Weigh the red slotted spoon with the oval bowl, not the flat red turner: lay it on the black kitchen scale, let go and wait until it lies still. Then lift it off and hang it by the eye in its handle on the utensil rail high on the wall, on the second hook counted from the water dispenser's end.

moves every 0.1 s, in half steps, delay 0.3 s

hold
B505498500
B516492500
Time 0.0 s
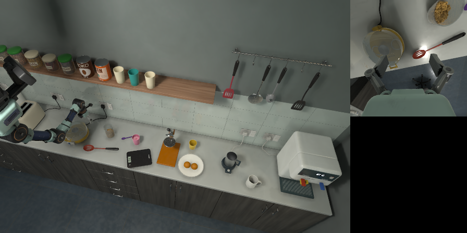C550 R314874548497599510588507453096e293828470

B530485500
B536481500
B533483500
B520490500
hold
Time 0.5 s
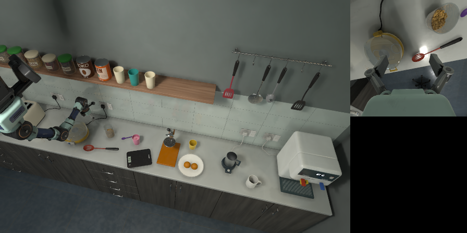C550 R320874555497599510588507453096e297828476

hold
hold
hold
hold
R502504496501502499500
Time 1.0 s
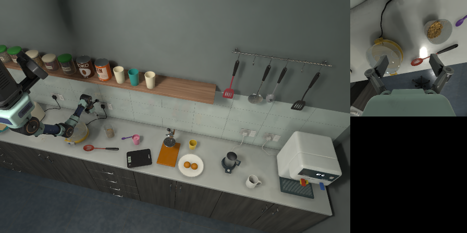C550 R325874561497599510588507453096e304828484

R505520470503512492500
R508538444506524486500
R509550427509530481500
R511550427509532481500
R511550430509532481500
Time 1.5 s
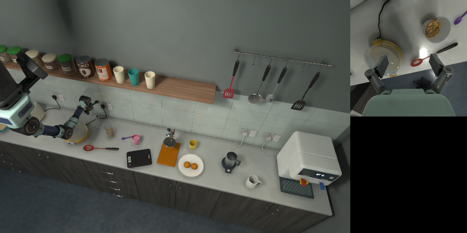C550 R325877557501599511585505448096e302830481

R513550431508530479500
R510550428508530479500
R511546433509530481500
R512548434509532481500
R516544441509532481500
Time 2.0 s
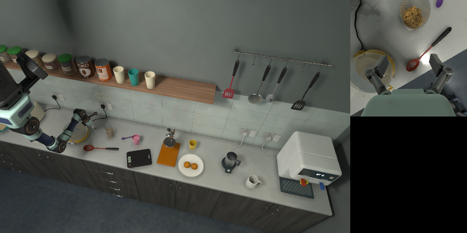C550 R328890538523596516568496426096e295840458

R518542448509530481500
R519540453508530479500
R521538461508530479500
R522536468509530481500
R527534473509532481500
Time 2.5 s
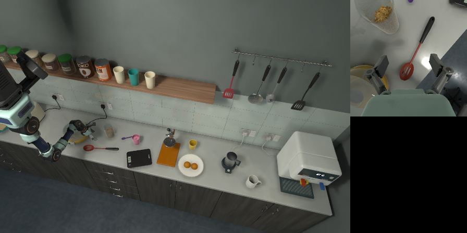C550 R332902523543589515543494410096e290842441

R528532477509532481500
R527528486509530481500
R526528487508530482500
R526534490506524483500
R527540491505518487500
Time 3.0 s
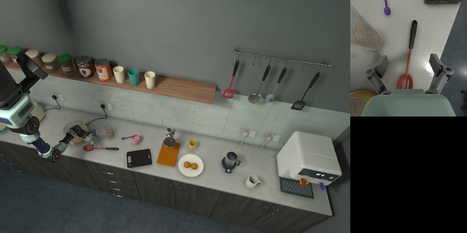C550 R339911515561579506515496401096e289842439

R526548493503510494500
R524548497
R517536498
R508518500
hold
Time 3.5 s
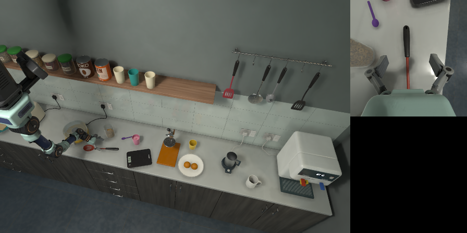C550 R346922513570571499498500400096e291842448

R500502500
hold
hold
R510514505500500500460
R517530509500498500460
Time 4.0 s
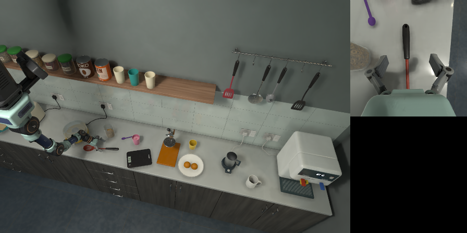C550 R348925513570572499498500400096e292841452

R519532512500498500460
R514530506500500500460
R514528503500500500500
R511526500
R506514500
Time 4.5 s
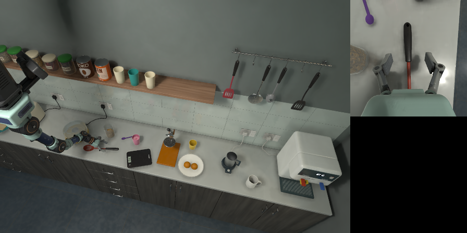C550 R351931514570571499499500400071e294840458

hold
hold
R500500500500500500460
R500500500500500500460
R500500500500500500460
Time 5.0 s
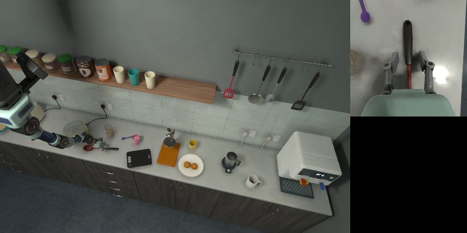C550 R353935514570571499499500400049e297837465

R500500500500500500462
hold
hold
hold
hold
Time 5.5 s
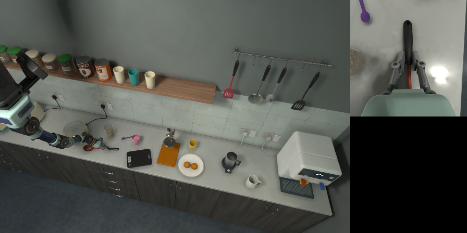C550 R353935514570571499499500400019e297837465

R500476500
R500450500
R500426497
R500416500
R500440500
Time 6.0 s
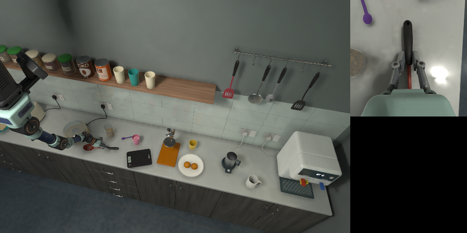C550 R353932515570572499499500400019e296838463

hold
R501496499
hold
hold
hold
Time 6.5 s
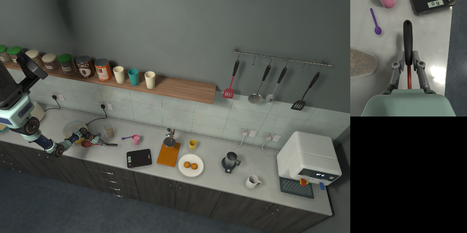C550 R353919515570571499499500400019e293841450

B501493500
B503482500
B505468500
R501500501 B507457500
B508447500
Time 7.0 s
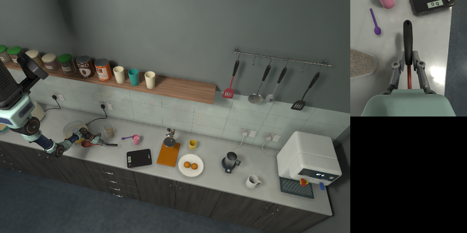C550 R354919514570571499499500400019e293841450

B509441500
B510437500
B510435500
B510437500
B509442500
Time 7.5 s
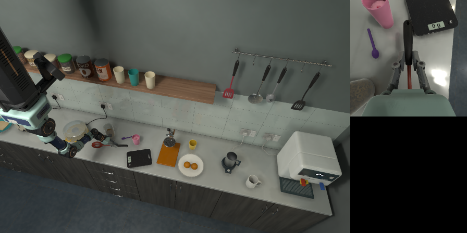C550 R380919513570571499499500400019e317841449

B508450500
B506460500
B504472500
B502484500
hold
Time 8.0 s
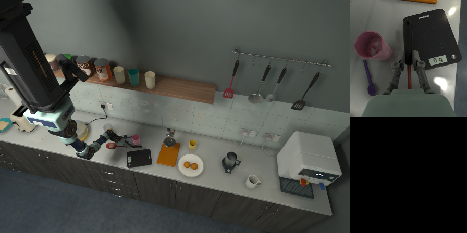C550 R411918511570571499499500400019e349841447

hold
hold
hold
hold
R529500470500512500500
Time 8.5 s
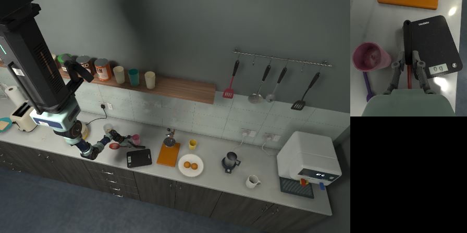C550 R417919510570571499499500400019e357841446

R557500441500524500500
R571502426500530500500
R569502428500530500500
R571500426500530500500
R569500425500530500500
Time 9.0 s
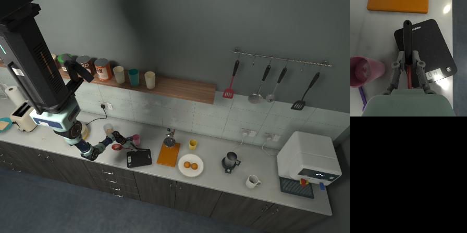C550 R424919503569572492488500401019e358841445

R569500425499532499500
R565500432499528499500
R544500456499518499500
R516500482500508500500
hold
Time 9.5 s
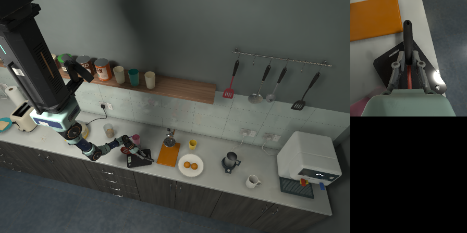C550 R442919483565572474462500408019e362841446

hold
hold
hold
R505520509
R509540519
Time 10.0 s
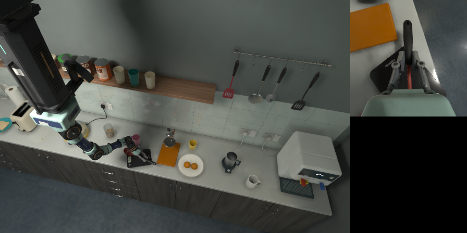C550 R446919480563572470457500410019e365840447

R509544519
R505538512
R503530506
R501522504
R499512501500500503500
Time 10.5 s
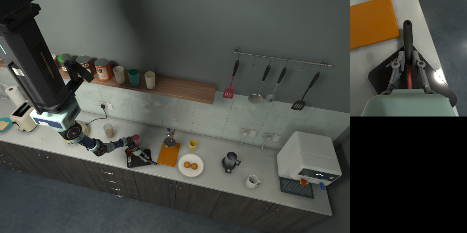C550 R448927482563571470457500410019e371838454

R499504499
R500500500501500501500
hold
hold
R500500500500500500533
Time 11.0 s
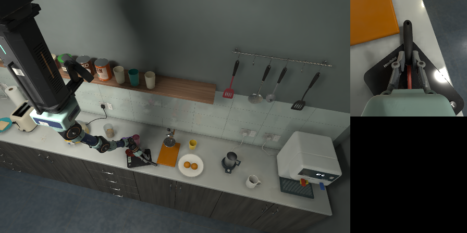C550 R448931483562572470457500410019e376835459

hold
hold
hold
hold
hold
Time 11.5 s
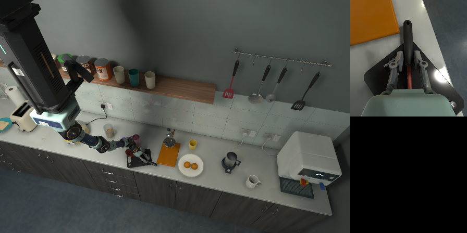C550 R448931483562572470457500410033e375836459

R499496501
R491480505499500499500
R483464508
R476456509499500499500
R476456509
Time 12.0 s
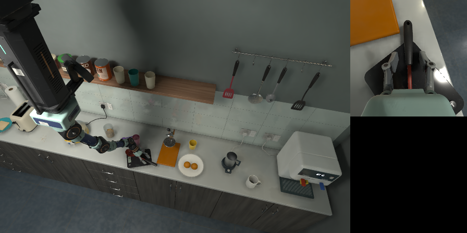C550 R448930483563572470457500410052e375836459

R484472506499500499500
R496490501
hold
hold
E500498
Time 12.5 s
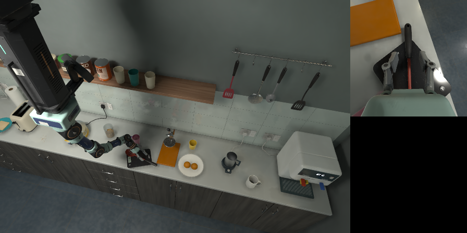C550 R443921485563571470457500410052e366839451

E500483
E499455
E499421
E498389
E498367
